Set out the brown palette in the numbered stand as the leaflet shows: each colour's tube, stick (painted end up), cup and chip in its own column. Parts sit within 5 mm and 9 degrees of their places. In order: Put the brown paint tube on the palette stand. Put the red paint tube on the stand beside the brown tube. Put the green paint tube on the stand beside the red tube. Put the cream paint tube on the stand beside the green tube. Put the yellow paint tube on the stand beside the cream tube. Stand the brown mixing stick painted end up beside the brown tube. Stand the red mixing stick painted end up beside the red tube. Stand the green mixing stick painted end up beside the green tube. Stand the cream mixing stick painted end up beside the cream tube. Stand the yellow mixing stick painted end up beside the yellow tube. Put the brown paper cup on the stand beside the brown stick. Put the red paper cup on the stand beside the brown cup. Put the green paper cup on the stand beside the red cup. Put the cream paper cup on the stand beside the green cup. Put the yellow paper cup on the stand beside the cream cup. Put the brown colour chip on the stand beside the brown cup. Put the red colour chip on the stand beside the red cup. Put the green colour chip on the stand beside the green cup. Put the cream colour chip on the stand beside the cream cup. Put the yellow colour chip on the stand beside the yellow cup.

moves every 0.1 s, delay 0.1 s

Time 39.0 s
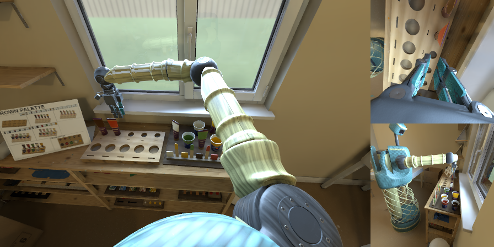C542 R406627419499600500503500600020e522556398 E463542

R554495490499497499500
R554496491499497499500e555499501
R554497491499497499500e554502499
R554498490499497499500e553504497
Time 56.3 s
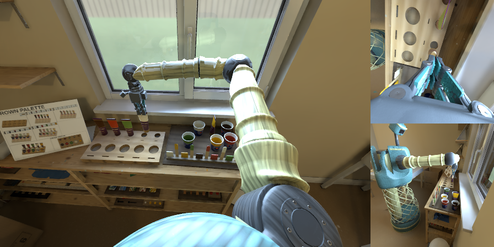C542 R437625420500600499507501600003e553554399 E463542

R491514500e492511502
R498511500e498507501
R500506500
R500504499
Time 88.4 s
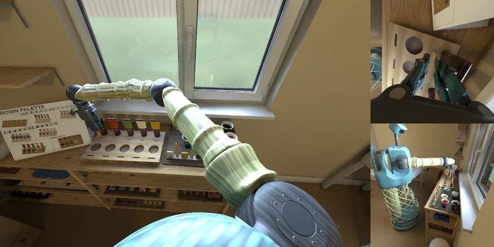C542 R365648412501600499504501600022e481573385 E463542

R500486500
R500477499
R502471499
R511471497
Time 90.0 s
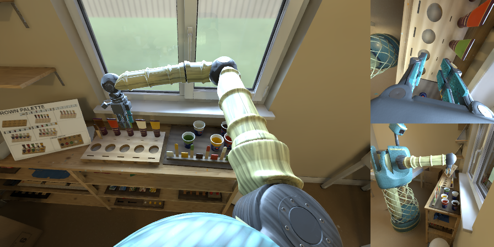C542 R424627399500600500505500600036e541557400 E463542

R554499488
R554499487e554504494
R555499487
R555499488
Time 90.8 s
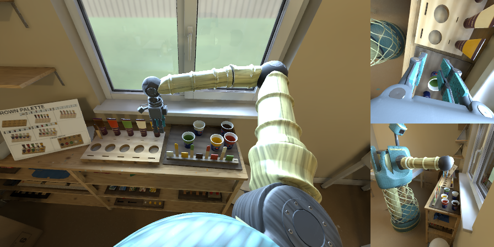C542 R468626390500600501506499600036e588558392 E463542

R555500488
R554501488499501500500
R554500488
R554501488500501499500
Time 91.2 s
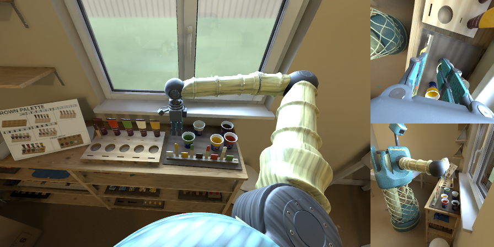C542 R491626385500600500507500600036e612563381 E463542

R554502488
R554504487
R554505487
R551508489
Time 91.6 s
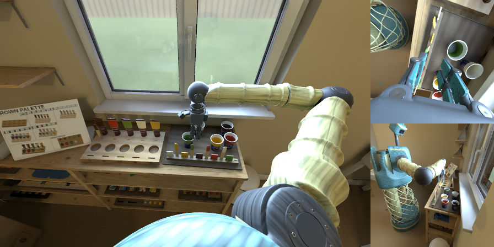C542 R518627379500600501507499600036e635571364 E463542

R545511490
R533513492
R519513496
R508511498
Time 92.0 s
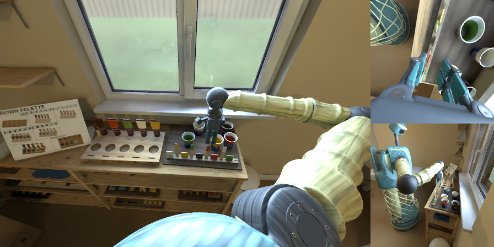C542 R534632376500600501507499600036e650580346 E463542

R503508499
R500504499
hold
hold
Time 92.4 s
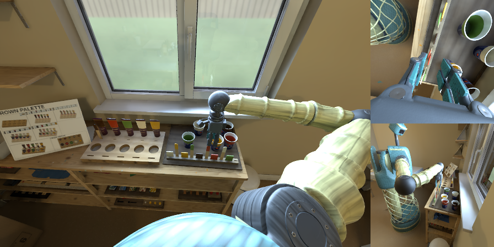C542 R536635375500600500508500600036e652581343 E463542

hold
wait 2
R500507498
R499516497499501501500
R499522498
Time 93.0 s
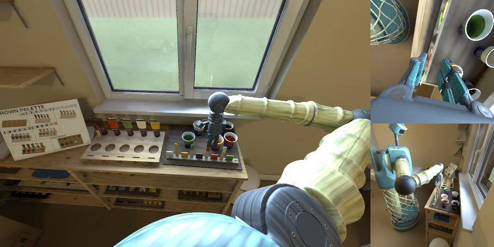C542 R536636375500600500508500600036e652581343 E463542

R500524499500500500500e501497500
R500519499
R500511499
hold
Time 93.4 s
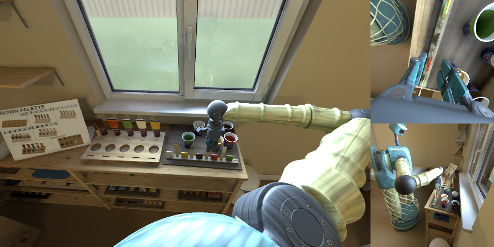C542 R536646375500600499508501600036e652580343 E463542

hold
R499500500500500500464
hold
hold
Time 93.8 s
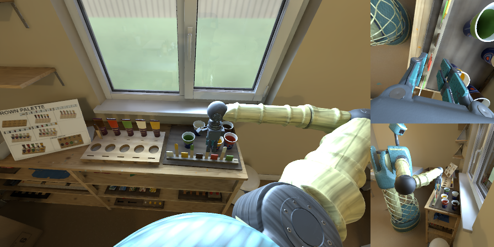C542 R536647375500600500508500600028e652580343 E463542

hold
hold
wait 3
R500492499
R499483499
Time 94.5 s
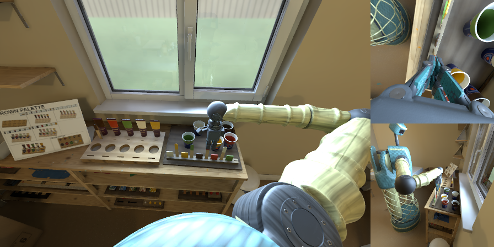C542 R536647375500600500508500600001e652580343 E463542

R498475500
R497470500
R491462502
R483457503
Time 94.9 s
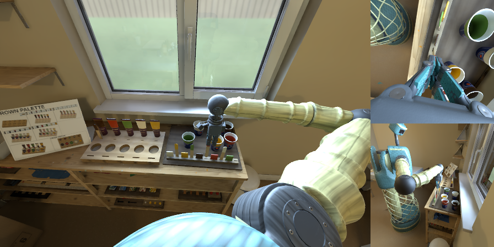C542 R536639375500600500508500600001e652580343 E463542

R472458506
R463463509
R456472511
R452479511
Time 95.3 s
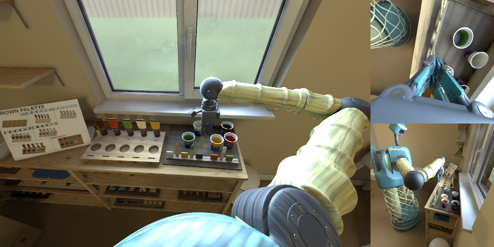C542 R527621377500600500508500600001e643574356 E463542

R449486512
R448491513e452480538
R447495512501499501500e451485535
R447498512e452485531
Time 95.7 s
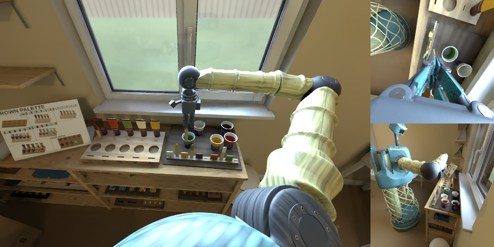C542 R503613383501600499508501600001e623563374 E463542

R448501512e450486528
R448503512
R448505513501499501500
R448506513
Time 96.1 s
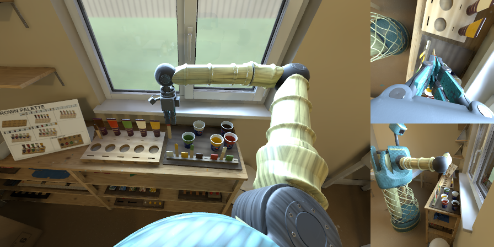C542 R481613388501600500507500600001e601557387 E463542

R448507513
R447507513
R448507512e448500514
R449507512501499501500
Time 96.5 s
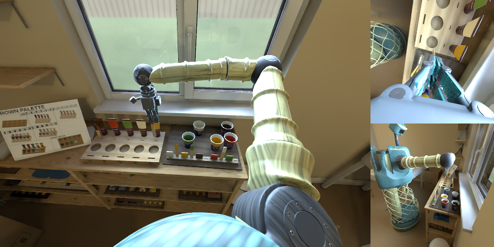C542 R458616393501600500506500600001e578553395 E463542

R449508513
R448507513
R448508513
R448509513501499500500
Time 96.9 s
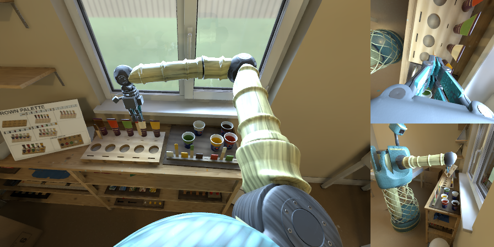C542 R436619398500600500505500600001e556553399 E463542

R449510513e449506501
R449510513501499501500e450508499
R449512513e451509497
R450512513e451509495
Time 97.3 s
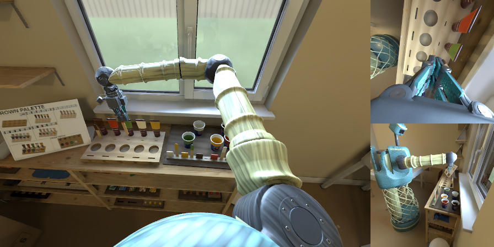C542 R413622404501600500504500600001e533555399 E463542

R452516512
R456519512
R469522509
R482522505
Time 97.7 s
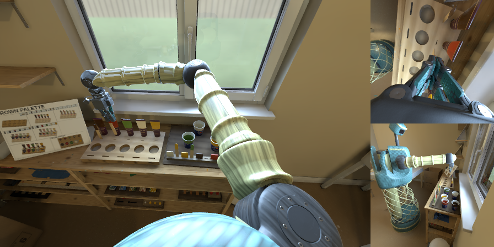C542 R393629409501600499504500600001e512559396 E463542

R494517503
R500513502
R501508501
R500505500
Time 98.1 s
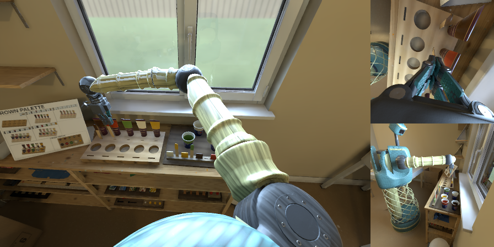C542 R388636410500600500504500600001e506563395 E463542

R500502500
hold
hold
R500500500
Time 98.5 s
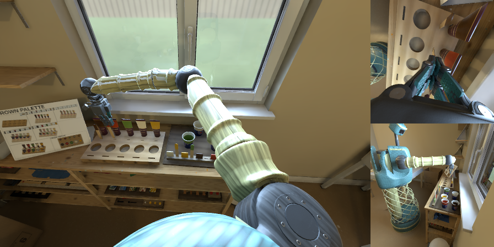C542 R388638410500600500504500600001e507564395 E463542

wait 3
R500501500
R500503500
R500505500
R500505500
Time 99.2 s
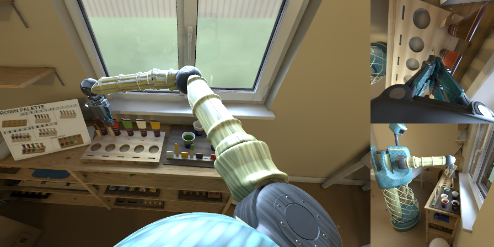C542 R388639410500600500504500600001e507564395 E463542

R501505500
R501505499
R500506499
R500506500
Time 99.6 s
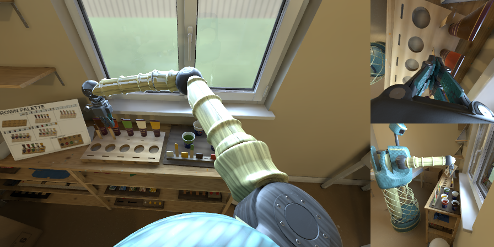C542 R388641410500600500504500600001e507565395 E463542

R500505500
R500505499
R500505499
R500505500
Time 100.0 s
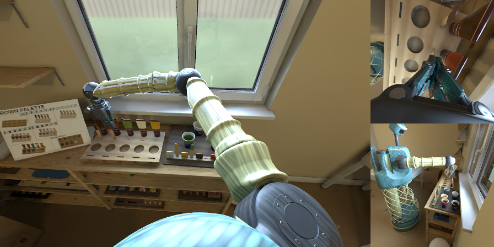C542 R388643410500600500504500600001e506566395 E463542

R499505500
R499505500
R500505499
R500505499
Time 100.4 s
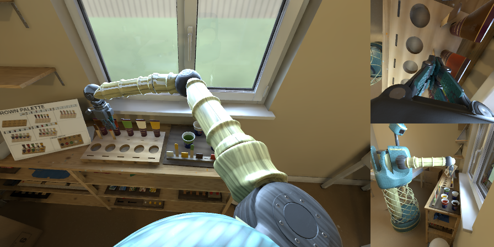C542 R388646410500600500504500600001e506568395 E463542

R500504500
hold
hold
R500501500500500500516
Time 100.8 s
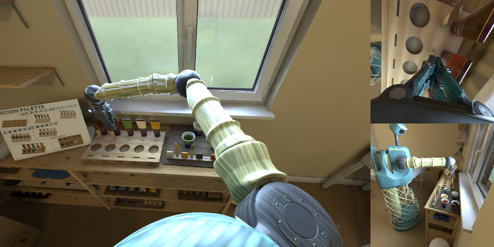C542 R388647410500600500504500600001e506568395 E463542

hold
hold
hold
R500498499
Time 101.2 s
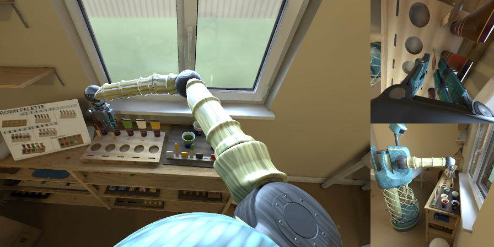C542 R388647410500600500504500600022e506568395 E463542

R500490499
R500481499
R501473499
R506470498e508489502
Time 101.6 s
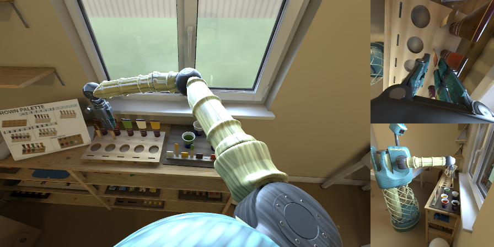C542 R388642410500600500504500600022e506566395 E463542

R520474494
R536480491
R547485487
R552489485500500499514
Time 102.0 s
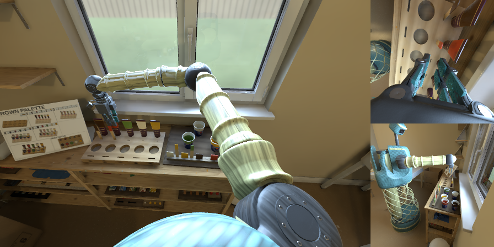C542 R399632407499600501504499600022e516562397 E463542

R554493485499500499500
R554494485
R555496485499501499500
R555496485e554502499
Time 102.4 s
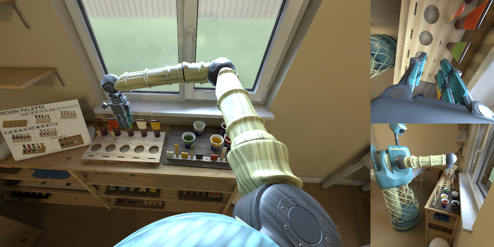C542 R422629401499600501504499600036e539558400 E463542

R554497484499501499500e554504497
R554498484
R554498485499501499500
R555499485
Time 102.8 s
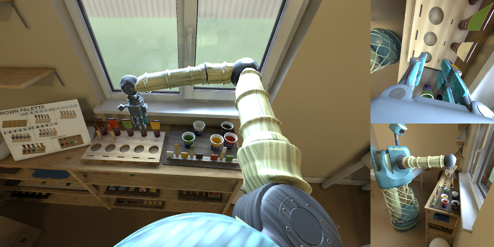C542 R445628395499600501506499600036e563558398 E463542

R555499484499501499500
R555500484
R555500484499501499500e555511482
R555501484
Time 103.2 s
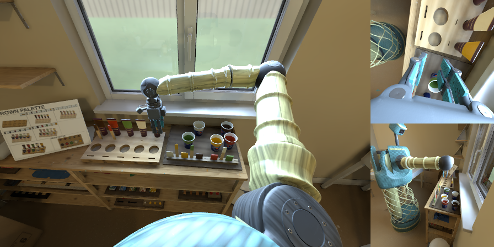C542 R469627389499600501507499600036e586558393 E463542

R555502485499501499500
R554502485
R554504484499501499500
R553506484
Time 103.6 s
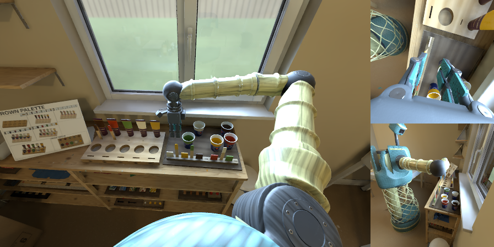C542 R493628382500600501508500600036e610564382 E463542

R549509486
R542512488
R528513492
R514513496
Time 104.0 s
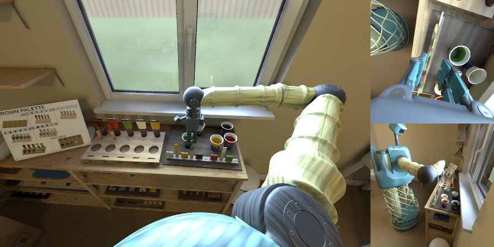C542 R512632377500600500509500600036e631570368 E463542

R504510498
R501506499
hold
hold
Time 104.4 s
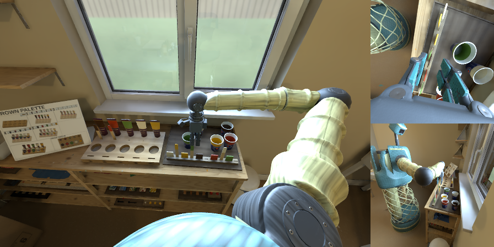C542 R514636376500600500509500600036e634572365 E463542

R499500499
hold
hold
hold
R500507500
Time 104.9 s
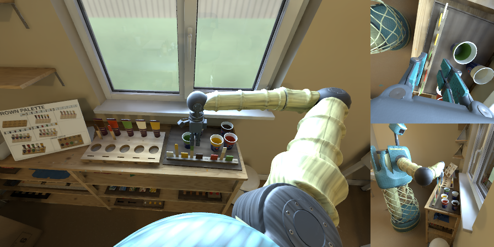C542 R514636376500600500509500600036e634572365 E463542

R499516500
R499522499500499501500
R500523499
R500518499
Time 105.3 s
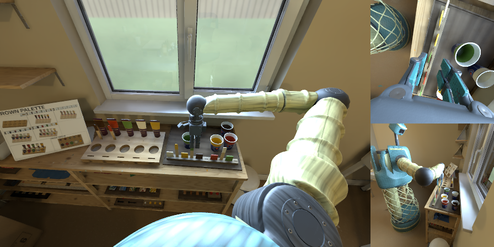C542 R514642376500600500508500600036e634573365 E463542

R499510499
R499505499
hold
hold
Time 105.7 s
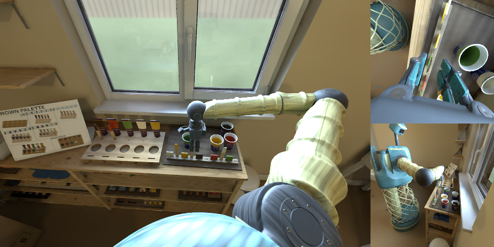C542 R514647376499600500508500600036e634574365 E463542

R500499500500500500464
hold
hold
hold
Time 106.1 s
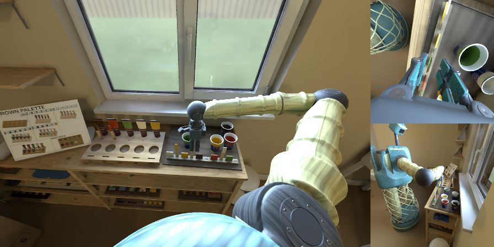C542 R514648376499600500508500600024e634574365 E463542

hold
hold
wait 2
R500492499
R499483499
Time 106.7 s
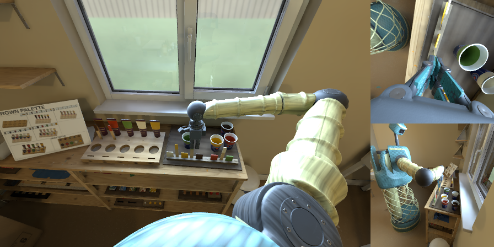C542 R514648376499600500508500600001e634574365 E463542

R499475500e501500499
R497468501
R491460502
R483453504
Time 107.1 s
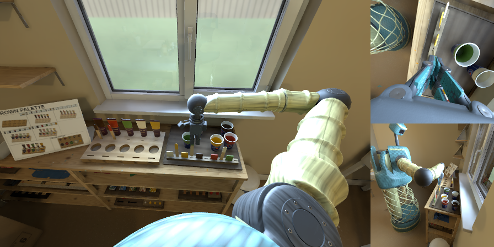C542 R514637376499600500508500600001e634572365 E463542

R473456508
R463463511
R455473514e456480532
R451481516
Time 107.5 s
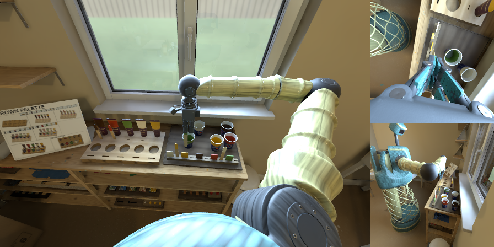C542 R506620379499600500508500600001e624565373 E463542

R448490516500499500500
R447495516
R447500517
R448504517501499501500e449494521
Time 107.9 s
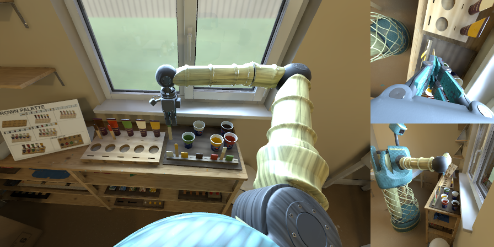C542 R482613387501600499507501600001e602557386 E463542

R448507517
R448509517
R448509516
R449510516
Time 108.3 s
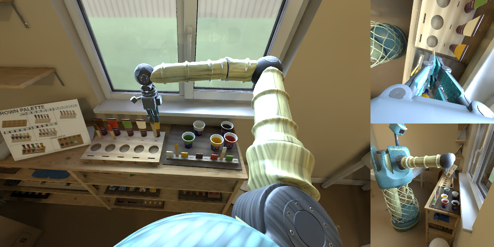C542 R462615393501600499506501600001e579554394 E463542

R449512517501499501500e449504510
R449513517
R449515517501499501500
R449515516
